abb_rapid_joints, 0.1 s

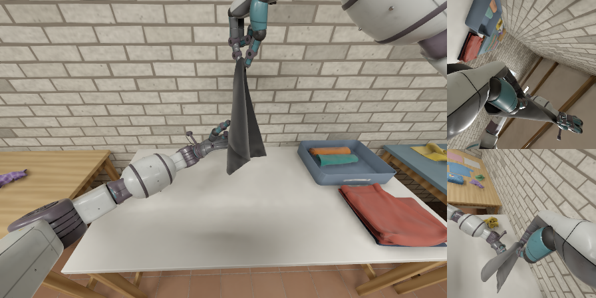R joints 116 39 -60 102 -87 86 -160, 653 -55 1429, 0 4 -100, 69 72 3, 0, tips 22 48 152, 25 70 154, 9 56 81. L joints 70 34 -67 85 10 60 -141, 689 -26 1214, -31 -35 89, -24 93 28, 0, tips 22 -48 152, 24 -71 154, 9 -56 81. Torso joints 516. Base. Head 0 38. Camera 176 0 1501, 79 0 -62, 0 -100 0
T_ROB_R: MoveAbsJ [116.0,39.4,-59.7,102.2,-87.1,86.2,-160.2], vmax, fine, tool0;
T_ROB_R: g_MoveTo 0.0;
T_ROB_R: Set_thumb [21.6,47.7,152.0];
T_ROB_R: Set_index [24.5,69.7,153.8];
T_ROB_R: Set_middle [8.6,55.6,81.1];
T_ROB_L: MoveAbsJ [69.8,33.7,-66.6,85.2,9.5,59.8,-141.3], vmax, fine, tool0;
T_ROB_L: g_MoveTo 0.0;
T_ROB_L: Set_thumb [22.1,-47.8,152.2];
T_ROB_L: Set_index [24.4,-70.8,153.8];
T_ROB_L: Set_middle [8.8,-55.6,81.2];
Set_torso [516.0];
Set_base [0.0,0.0,0.0];
Set_head [-0.1,38.0];

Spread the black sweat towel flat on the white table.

T_ROB_R: Set_thumb [21.7,50.1,151.3];
T_ROB_R: Set_index [24.5,67.3,153.0];
T_ROB_R: Set_middle [8.6,55.6,81.0];
T_ROB_L: MoveAbsJ [69.7,33.8,-66.4,85.2,9.4,59.6,-141.8], vmax, fine, tool0;
T_ROB_L: Set_thumb [21.9,-50.2,151.4];
T_ROB_L: Set_index [24.3,-68.8,153.0];
Set_base [0.0,-0.1,0.0];
